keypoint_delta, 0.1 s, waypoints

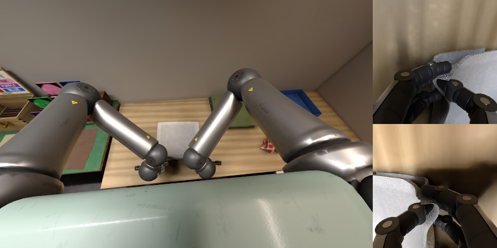R 62 693 192, -3 93 38, 8 38 -92, 2, tips 0 -11 144, 23 -9 141, 0 8 147, -23 -4 143. L -141 690 183, -3 93 37, -8 -37 92, 1, tips 0 12 142, 23 12 141, 0 -7 147, -23 6 143. Base. Head -5 58. Camera 1483, 0 85 53, 100 0 0

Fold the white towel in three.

R500500498500502496500498504t500505495i500513504m500499497r500510502 L500500497500502494500498502t500497498i500485504m500500498r500489502 B500500500 E502499
